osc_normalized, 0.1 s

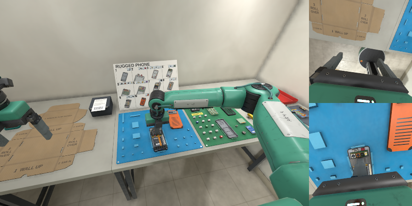R 545 -109 24, 0 0 -100, 0 -100 0, 0. L 432 324 236, 0 0 -100, 0 -100 0, 110. Base. Camera 139 -15 550, 77 -15 -62, -19 -98 0

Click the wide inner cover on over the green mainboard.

[0.002, 0.000, -0.022, 0.000, 0.000, 0.000, 0.99, -0.003, 0.001, 0.001, 0.000, 0.000, 0.000, -1.00, 0.000, 0.000, 0.000]
